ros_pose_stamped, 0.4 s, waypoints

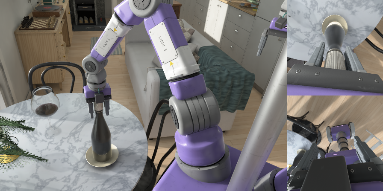R 427 45 526, 0 0 -100, 0 -100 0, 94. L 52 559 261, 0 0 -100, 82 -58 0, 52. Camera -471 19 835, 71 45 -55, 56 -83 4
right_pose: {position: {x: 0.4267, y: 0.0453, z: 0.5262}, orientation: {x: -1.000, y: 0.000, z: 0.000, w: 0.000}}
right_gripper: {position: 0.0940}
left_pose: {position: {x: 0.0516, y: 0.5592, z: 0.2615}, orientation: {x: -0.888, y: -0.459, z: -0.002, w: 0.000}}
left_gripper: {position: 0.0515}

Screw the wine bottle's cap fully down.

left_pose: {position: {x: 0.0520, y: 0.5591, z: 0.2559}, orientation: {x: -0.853, y: -0.522, z: -0.002, w: 0.000}}
left_gripper: {position: 0.0126}
